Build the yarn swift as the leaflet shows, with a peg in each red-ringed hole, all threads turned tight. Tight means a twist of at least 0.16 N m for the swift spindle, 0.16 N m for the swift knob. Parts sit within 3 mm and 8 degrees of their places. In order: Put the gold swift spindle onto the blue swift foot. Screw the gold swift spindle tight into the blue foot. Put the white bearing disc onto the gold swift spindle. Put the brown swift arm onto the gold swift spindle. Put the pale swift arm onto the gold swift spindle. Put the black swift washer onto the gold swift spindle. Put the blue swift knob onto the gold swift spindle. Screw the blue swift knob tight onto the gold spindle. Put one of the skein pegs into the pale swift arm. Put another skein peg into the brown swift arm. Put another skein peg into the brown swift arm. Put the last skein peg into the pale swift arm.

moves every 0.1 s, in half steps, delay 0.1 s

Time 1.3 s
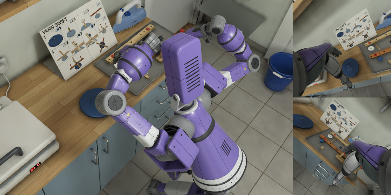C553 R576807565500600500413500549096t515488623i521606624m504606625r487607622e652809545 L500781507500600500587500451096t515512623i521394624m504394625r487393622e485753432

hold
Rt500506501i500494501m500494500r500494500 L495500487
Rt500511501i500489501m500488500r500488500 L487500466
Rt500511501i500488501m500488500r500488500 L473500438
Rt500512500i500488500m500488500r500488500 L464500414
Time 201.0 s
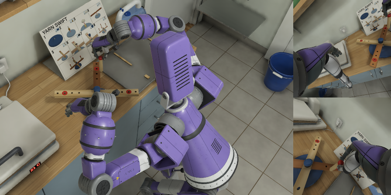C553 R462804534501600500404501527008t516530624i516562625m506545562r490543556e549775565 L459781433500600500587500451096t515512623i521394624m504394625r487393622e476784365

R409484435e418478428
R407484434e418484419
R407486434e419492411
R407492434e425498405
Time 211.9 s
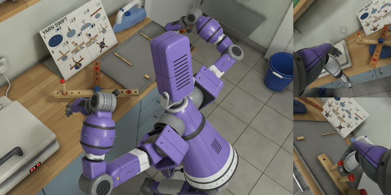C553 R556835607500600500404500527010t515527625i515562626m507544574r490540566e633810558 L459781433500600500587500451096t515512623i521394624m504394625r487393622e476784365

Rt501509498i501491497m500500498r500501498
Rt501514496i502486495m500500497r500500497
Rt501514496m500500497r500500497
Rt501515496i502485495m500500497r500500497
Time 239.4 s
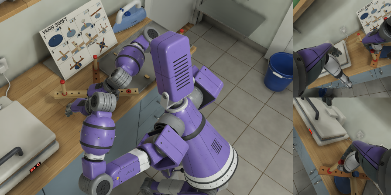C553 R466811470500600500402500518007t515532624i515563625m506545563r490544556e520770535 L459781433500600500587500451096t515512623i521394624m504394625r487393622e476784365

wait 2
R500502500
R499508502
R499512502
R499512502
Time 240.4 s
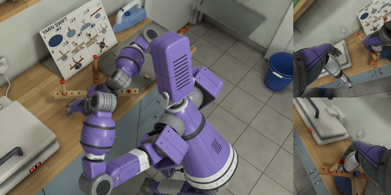C553 R466814470500600500402500518007t515532624i515563625m506545563r490544556e520771536 L459781433500600500587500451096t515512623i521394624m504394625r487393622e476784365

R500512500
R500512500
R500510500
R500508500
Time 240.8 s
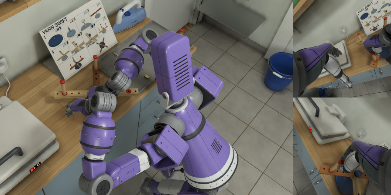C553 R466816470500600500402500518007t515532624i515563625m506545563r490544556e519772536 L459781433500600500587500451096t515512623i521394624m504394625r487393622e476784365

R500506500
hold
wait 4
Rt500510497i502490497
Rt500504499i501496499
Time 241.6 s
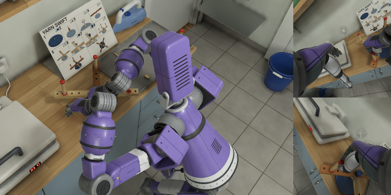C553 R466817470500600500402500518007t515532624i515563625m506545563r490544556e519773536 L459781433500600500587500451096t515512623i521394624m504394625r487393622e476784365

Rt500499500i500501500
Rt500499500
Rt500498500i499501500
Rt500498500i500502500
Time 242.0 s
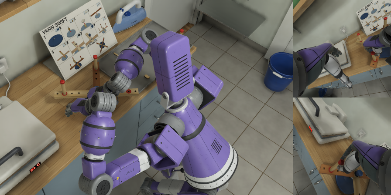C553 R466817470500600500402500518010t515530624i515565625m506545563r490544556e519773536 L459781433500600500587500451096t515512623i521394624m504394625r487393622e476784365

Rt500495500i500505500m500500501
Rt500493500i500506500m500501504r500498504
Rt500494500m500498507r500499505
Rt500496500m500498508r500499505
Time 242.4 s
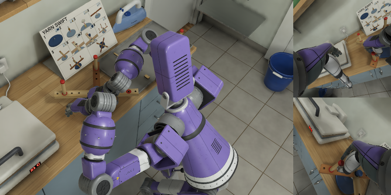C553 R466817470500600500402500518015t515527624i515569625m506545563r490543556e519773536 L459781433500600500587500451096t515512623i521394624m504394625r487393622e476784365

Ri500501500m500499506r500499505
Rm500499503r500499505
Rm500500502r500499504
Rr500499502
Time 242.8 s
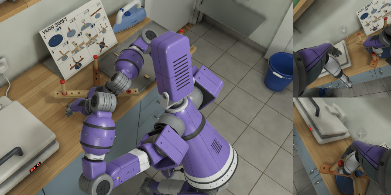C553 R466817470500600500402500518021t515522624i515572625m506543573r490541564e519773536 L459781433500600500587500451096t515512623i521394624m504394625r487393622e476784365

Rm500501501
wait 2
R500476500
R503452503e512472497
R515440520
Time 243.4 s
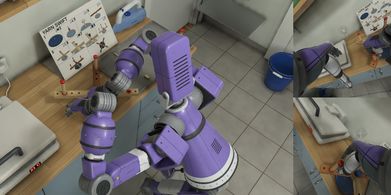C553 R466816470500600500402500518021t515522624i515572625m507544574r490540566e519772536 L459781433500600500587500451096t515512623i521394624m504394625r487393622e476784365

R529442542
R546456569
R559474588500502500500
R564494592e573510581
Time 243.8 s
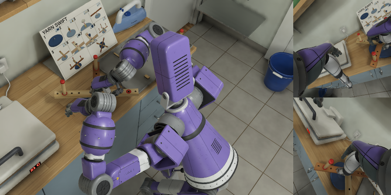C553 R471804478500600500402500519021t515522624i515572625m507544574r490540566e527768543 L459781433500600500587500451096t515512623i521394624m504394625r487393622e476784365

R566504596e584516582
R566506596501502498500
R565506593
R566506596
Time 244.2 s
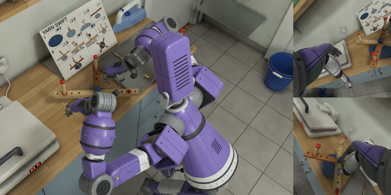C553 R485804498499600500402499520021t515522624i515572625m507544574r490540566e543771560 L459781433500600500587500451096t515512623i521394624m504394625r487393622e476784365

R566506598
R566508596501502498500e616536546
R565508593
R566506596
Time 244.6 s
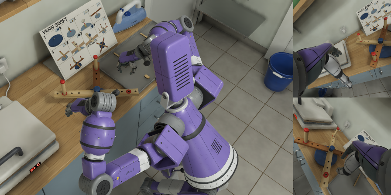C553 R499805518499600500402499521021t515522624i515572625m507544574r490540566e566780572 L459781433500600500587500451096t515512623i521394624m504394625r487393622e476784365

R566506596
R563506594501502498500
R564504592
R565506595
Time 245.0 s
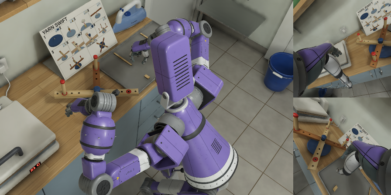C553 R511806536499600500402499521021t515522624i515572625m507544574r490540566e591790576 L459781433500600500587500451096t515512623i521394624m504394625r487393622e476784365

R565506593500502500500
R566506596
R565504595
R565506595501502498500
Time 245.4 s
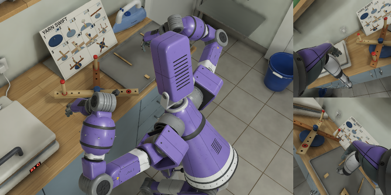C553 R526808558499600500403499522021t515522624i515572625m507544574r490540566e613797570 L459781433500600500587500451096t515512623i521394624m504394625r487393622e476784365

R565506593e554520472
R565506593e542518475
R566506596502502501500e534516478
R565506595e523510484
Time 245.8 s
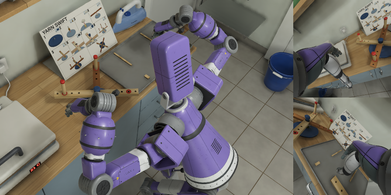C553 R540809578500600499403500523021t515522624i515572625m507544574r490540566e625802564 L459782433500600500587500451096t515512623i521394624m504394625r487393622e476784365

R565506595e517508488
R563506594501502498500e506504496
R565506595
R563506594
